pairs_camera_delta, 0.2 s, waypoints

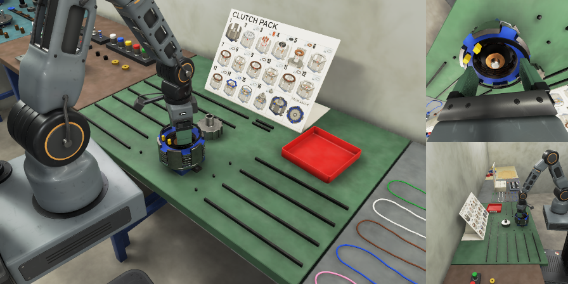R -89 -32 1004, 1 78 62, -30 -59 75, 80. Base. Camera 703, -1 -78 -62

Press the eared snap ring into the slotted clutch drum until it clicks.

position x=-1 y=+3 z=-1 rotation rx=-0.2 ry=-0.1 rz=+0.1 grip=+5 | base forward=+0 left=+0 turn_left=+0.0
